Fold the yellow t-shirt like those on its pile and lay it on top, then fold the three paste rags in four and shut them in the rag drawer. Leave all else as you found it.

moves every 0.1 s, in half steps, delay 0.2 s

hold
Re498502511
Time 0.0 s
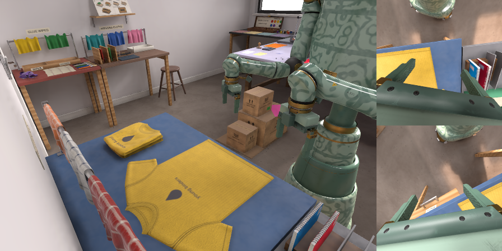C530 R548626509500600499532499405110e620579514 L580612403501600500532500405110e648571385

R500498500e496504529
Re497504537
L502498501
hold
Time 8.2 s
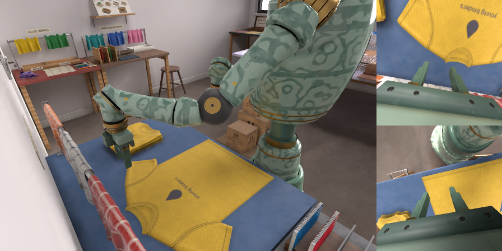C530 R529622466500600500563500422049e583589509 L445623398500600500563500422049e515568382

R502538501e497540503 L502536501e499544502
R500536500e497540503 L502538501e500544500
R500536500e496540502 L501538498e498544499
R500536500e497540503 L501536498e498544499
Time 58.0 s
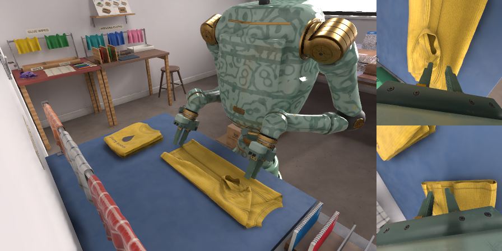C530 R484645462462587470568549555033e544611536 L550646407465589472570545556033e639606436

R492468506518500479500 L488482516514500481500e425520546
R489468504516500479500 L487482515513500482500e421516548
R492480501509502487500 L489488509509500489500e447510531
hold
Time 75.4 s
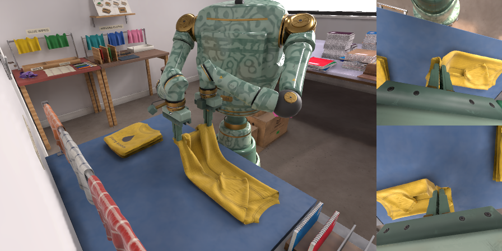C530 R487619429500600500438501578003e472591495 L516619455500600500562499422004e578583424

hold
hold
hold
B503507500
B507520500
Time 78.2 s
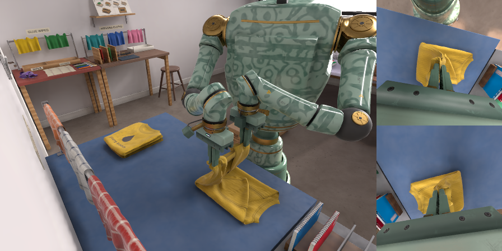C530 R517619393500600499437501578003e502591458 L546619418500600500562499422004e608583387

R500522500e507528498 L499520502e481422436
R500538500e500542497 L498534499e473410431
R500542500e488544495 L500540497e469422447
R500534500e482538493 L500534500e469436465
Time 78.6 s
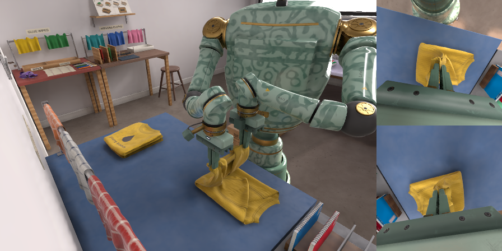C530 R517624393501600499437501578003e503597458 L546624419500600499562499422004e604570377

R502520501e485524495 L502520501e470434479
R502504501 Le481442491
hold
hold
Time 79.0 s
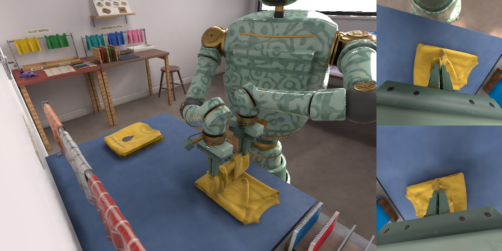C530 R517629392500600499437501578003e499602457 L546629418500600499562499422004e598557372

hold
hold
hold
B501503500
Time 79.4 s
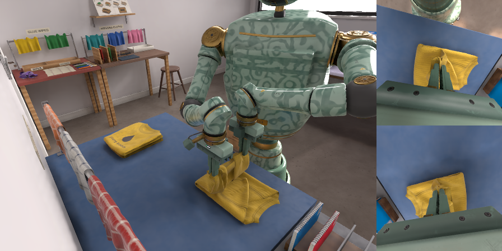C530 R517629393500600499437501578003e500602457 L546629418500600500562499422004e598556372

B504512500
R501500498 B508522500
B510525500
B507517500
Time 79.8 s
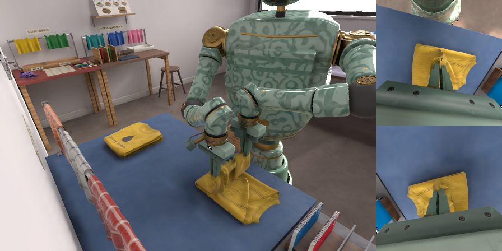C530 R521629389501600499437501578003e503602453 L549629414501600499562499422004e602556367

hold
hold
hold
hold
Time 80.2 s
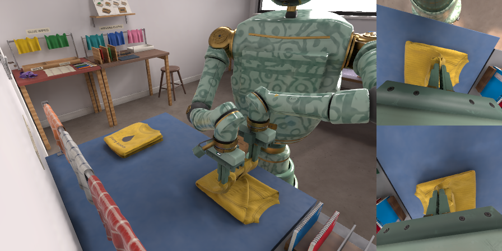C530 R523629385500600499438501578003e506602449 L552629411500600500562499422004e604556364

hold
hold
hold
hold
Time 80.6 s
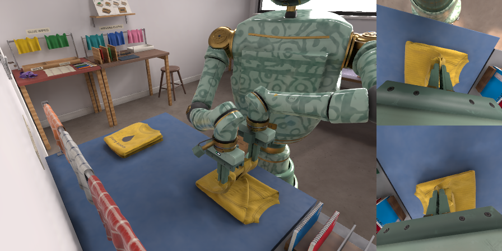C530 R524629384500600499437501578003e506602449 L552629410500600500562499422004e605556364

hold
R504510495506500505500 L504512495506500505500
R508522491511500509500 L508524491511500509500
R512526489512500511500 L512526489512500511500
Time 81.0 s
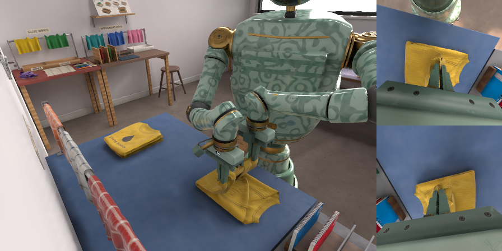C530 R524630384499600501438498578003e507602448 L552630410499600501562502422004e607558363

R511526491512500511500 L512526489514500512500
R508526491512500511500 L509526489514500512500
R511526491514500512500 L509526489512500511500
R512524489514500512500 L511526488512500511500
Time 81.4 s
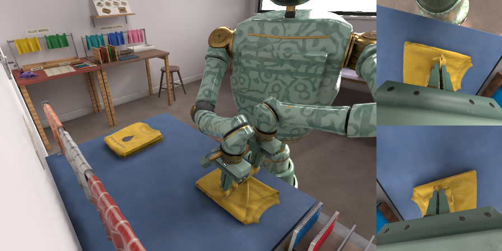C530 R526636382491599511438485577003e512599443 L555637407491599511562515423004e618566361

R511524488512500511500 L511524488514500512500
R512524489512500511500 L512524489514500512500
R511524491512500511500 L512524489512498511500
R511524491509498508500 L511526488511498509500
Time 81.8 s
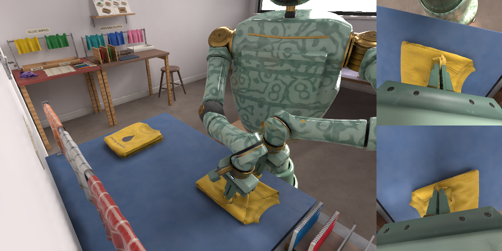C530 R528642379483596522440472575003e521596437 L557642405483596521560527425004e629573361

R511526488508498507500 L509526489509500508500
R509526489506500508500 L509526489508500507500
R511524491506500508500 L509526489508500507500
R507516495 L505516494
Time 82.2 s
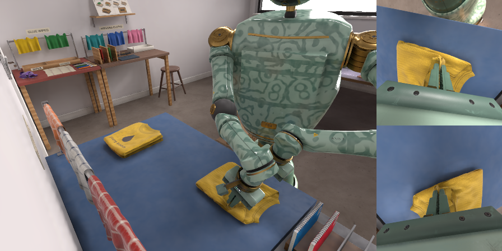C530 R531648376476593530442462572003e531592432 L560649402477593529558537428004e637578362

hold
hold
R500498500
hold
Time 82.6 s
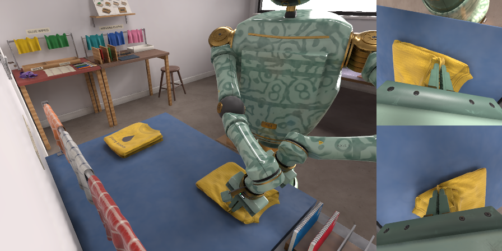C530 R531650376475592530443461572003e534589430 L560650402476592530558539428004e639579363

hold
R499500502500500500525 L500500500500500500523
hold
hold
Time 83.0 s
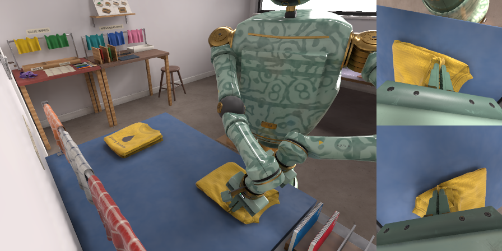C530 R531650376475592530443461572006e534589430 L560650401476592530558539428012e639579363

hold
L500498503
hold
hold
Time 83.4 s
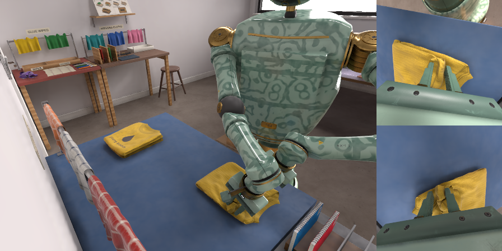C530 R531650376475592530443461572028e534589430 L560650402476592530558539428027e639579363

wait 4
R509486489491500492500 L509486489492500493500
R516472479483500486500 L516474479483500486500
R512466486482500484500 L512468486480500483500
R503466497483500486500 L504464498482500484500
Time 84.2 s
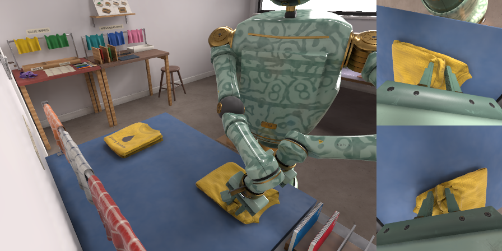C530 R533648374479594526441467574028e533591432 L561648400479594526559534427027e638576361

R495464506485500487500 L496462507485500487500
R489464512485500487500e451524526 L491462513485500487500
R488470516486500488500 L488470516486502488500
R486480519489500491500 L486482519488500489500
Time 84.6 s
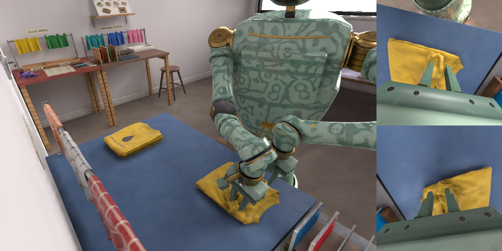C530 R533640373489599513438483577028e524597437 L561640399489598513562517423027e628568359

R484488521492500493500 L484488521491500492500
R482494524494500495500 L482492524494500495500
R479496527495500496500 L479494527495500496500
R477496530495500496500 L477496533495500496500
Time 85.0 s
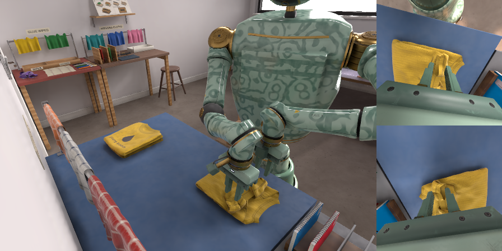C530 R530636378496600505437494578028e517602444 L558637403496600505562507422027e617564360

R474498533495500496500 L474498536494500495500
R475498534497500495500 L474498533495500496500
R484498521 L484498521497500497500
R495500506
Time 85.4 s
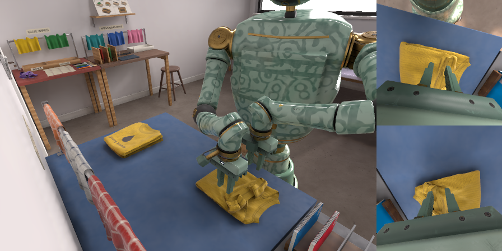C530 R524635385499600501437499578028e510606451 L553636411499600501563501422027e605562365

hold
hold
R515502489500500500517 L509500487500500500518
R530504478500500500535 L519504472500500500536
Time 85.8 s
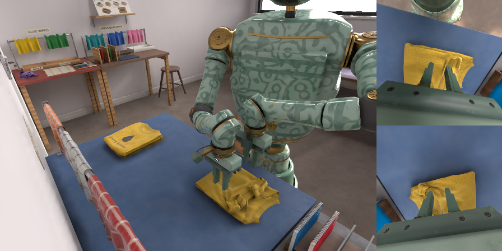C530 R523635386500600501437500578028e509606452 L551636412500600500563500422027e604562365

R534506474 L522508466
R528510477499500502521 L518510470500500500518
R523514483 L515512476
R519516485497500500504 L514514481499500502503
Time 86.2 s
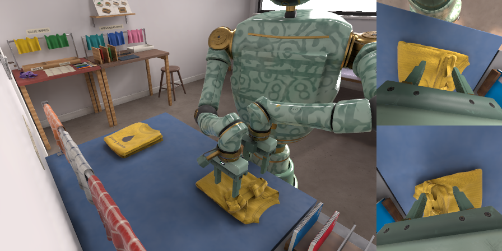C530 R528637381500600501437499578077e517606448 L555637406500600500563500422077e610563362

R515520486 L513518485
R512524489e524502497 L511524488500500500503
R508530491500500500500e523504498 L508532488
R507536492e528506501 L508536491
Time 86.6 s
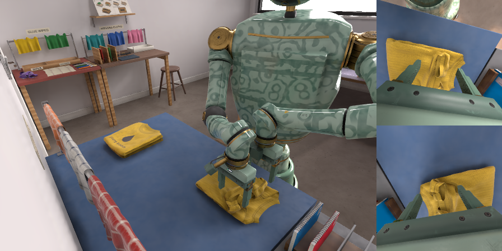C530 R532641378500600500437500578086e524606447 L558641402500600500563500422088e615565362

R507538495 L504538495
R504538498499500502497 L503538497500500500496
R503530497 L504530498
R507518492500500500487 L505518494499500502481
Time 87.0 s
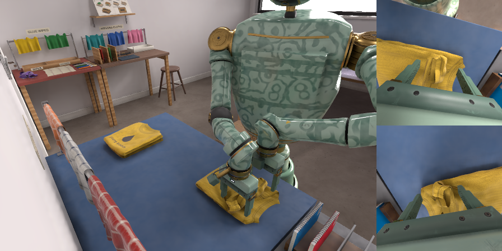C530 R533650376500600500437500578083e530608447 L559651400500600500562500422088e616571363

R514508483 L514508483
R522502474500500500489e511482478 L524502473500500500489
R526500470e505476473 L526500467
R526498467497500500489e504472471 L526500467500500500489
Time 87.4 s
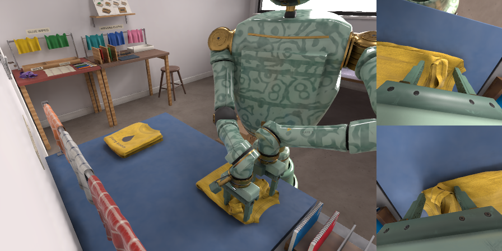C530 R536653373500600501438499578059e533605444 L562653397500600500562500422058e621572362

R523498470e510474474 L524498473
R521496476498500499497e508478478 L520498477
R515486486e502486486 L513488485
R505476494e495494493 L505476494500500500497
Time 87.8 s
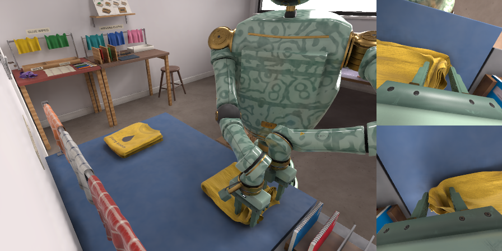C530 R541653367500600500438500578045e535599438 L567653391500600500562500422047e628571360

R501466498 L500468500500500500496
R499462502 L499462502
R495462506 L496462507500500500503
R489466512 L492464512
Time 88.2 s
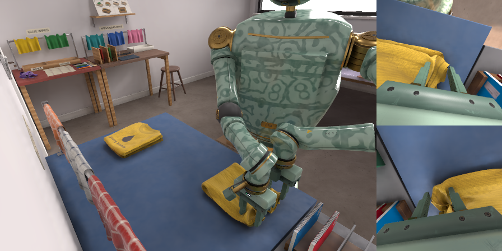C530 R542646365500600499437501578045e533598437 L568647390499600500562501422043e629567359

R486468517 L488468516
R486472519502500501503 L486472519
R484478521 L483480522
R483484522 L483486522
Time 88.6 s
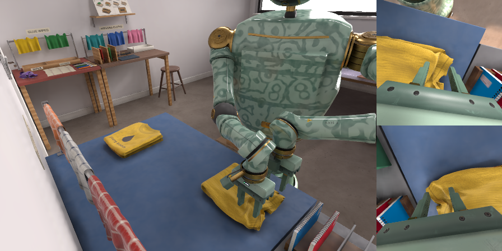C530 R540640368500600499437500578045e527599439 L566640392499600500562501422046e626562358

R480490523 L482490524
R478492526 L479490527500500500503e469504508
R478492528 L478492528
R478494531 L477494530
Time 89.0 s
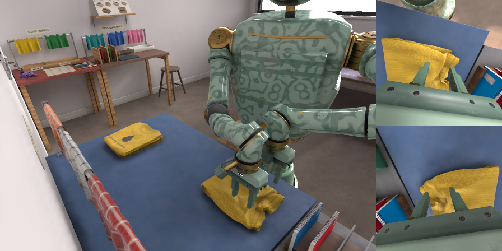C530 R536637373499600500437500578048e521602442 L562637397499600500562500422047e619561359

R477496530 L477494530
R478496528500502500503 L477496530
R478496528e465504522 L478498528
R478498528 L481500528500500500503
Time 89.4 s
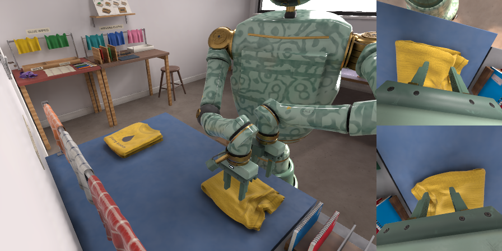C530 R531636380500600500437500578050e514604447 L557636404500600500562500422049e612561362

R479500527 L479500530
R479502527 L478500528
R478502528 L479500527
R478502528500500500503 L479502527
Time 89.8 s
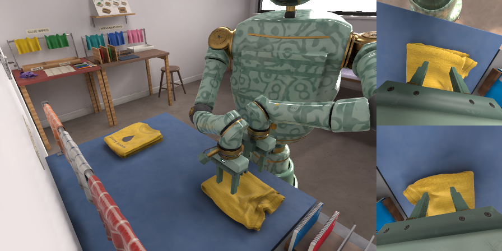C530 R526636386499600500438500578051e507605452 L552636410500600500562500422052e604562365

R479502527 L478502528
R479504527 L478504528
R478504528 L478504528
R478504528 L479506530500500500503
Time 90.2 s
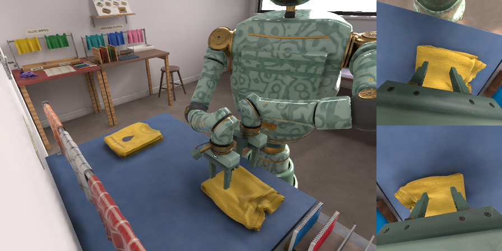C530 R521636392500600499438500578054e503607458 L547637416500600500562500422052e598563369

R479506527 L481506528
R479508527 L479506527
R479508527 L479508527
R479508527 L481508525
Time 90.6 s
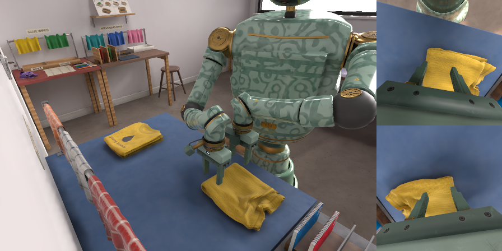C530 R515638399500600499438500578054e499609464 L541638423500600500562500422055e591564374

R488506516 L488504516
hold
L500500500
hold
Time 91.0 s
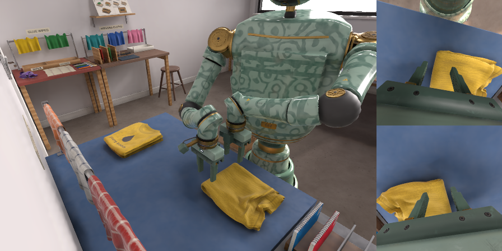C530 R513639402500600499438500578054e498610468 L538639426500600500562500422055e588565377

hold
hold
R507512495500500500497 L511510494500500500495
R512524489 L518522489500500500491
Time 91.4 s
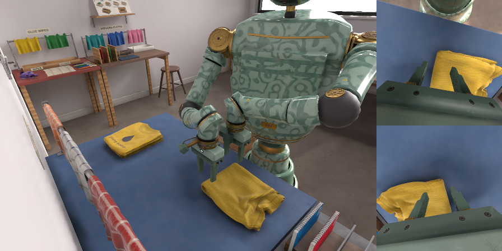C530 R513639402500600500438500578054e498610468 L538640426500600500562500422055e588565377

R512528489501498498500 L518528489
R509528492500498500493 L515528492e517526496
R505530497500500500500e520510504 L510528495
R504530498 L504528495
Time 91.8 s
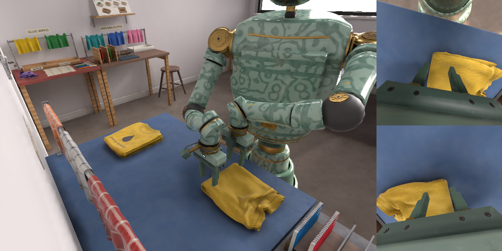C530 R515644400500600500437500578044e504612467 L542645424500600500562500422046e592570375

R501530498 L501532498
R502528501 L500532500500500500497
R502516501 L502518501
hold
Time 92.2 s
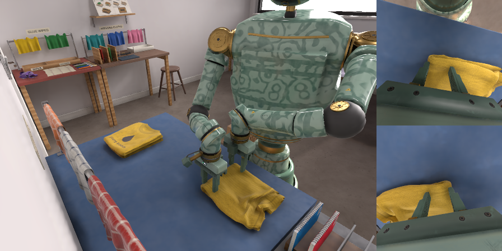C530 R515651399501600501437500578044e508615469 L543652423500600500562500422046e593574376

hold
hold
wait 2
R500502500 L500500500
R500504500 L500502500
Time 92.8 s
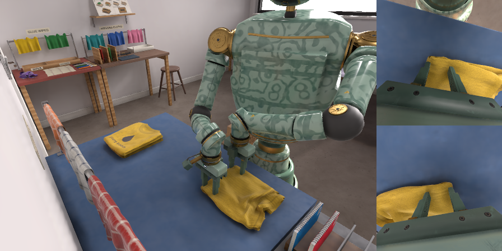C530 R515652399500600500437500578044e509615469 L543653423500600500562500422043e593575376

R502504501 L500506500
R502504501 L500506500
R500504500 L500506500
R500504500 L500506500
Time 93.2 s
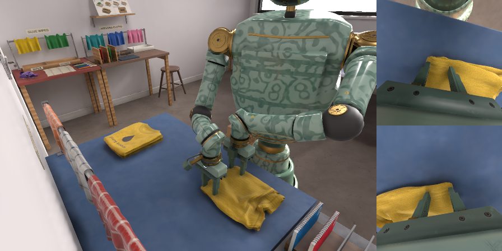C530 R515653399500600500437500578044e509615469 L542654423500600500562500422043e593576377

L502504501
R500504500 L502504501
L500504500
R502504501 L500504500
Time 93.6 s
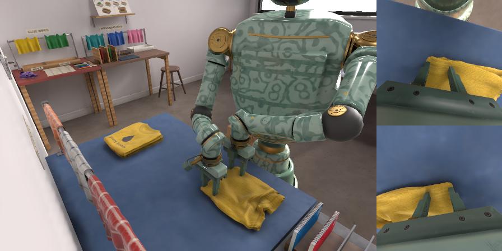C530 R515654399500600500437500578044e510615469 L543655423500600500562500422043e593576377

hold
R500504500 L500504500
R500506500
L500506500
hold
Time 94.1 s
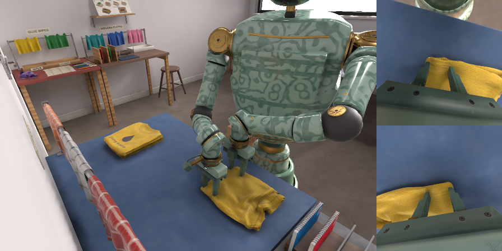C530 R516654399500600500437500578044e510616469 L542655423500600500562500422043e593576377

hold
R500504500500500500495 L502504501500500500496
hold
R499506502 L500506500
R499506502
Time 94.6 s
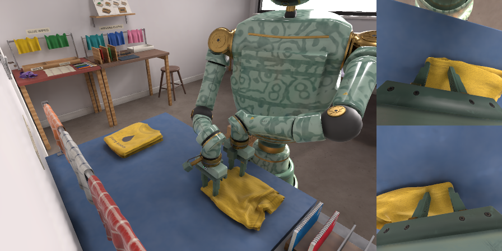C530 R516654399501600500437500578039e510616469 L542655423500600500562500422039e593576377

R499506502502500501496 L500504500500500500495
L500506500
R499506502500500500493 L500506500503500500493
hold
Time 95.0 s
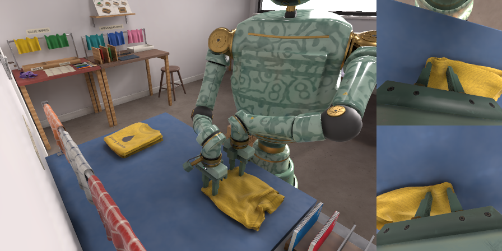C530 R516654399500600500438500578036e510616469 L542655423500600499562500422035e593576377

R499506502500500500494 L503506500500500500494
hold
R497506503502500501493 L500506500500500500493
hold
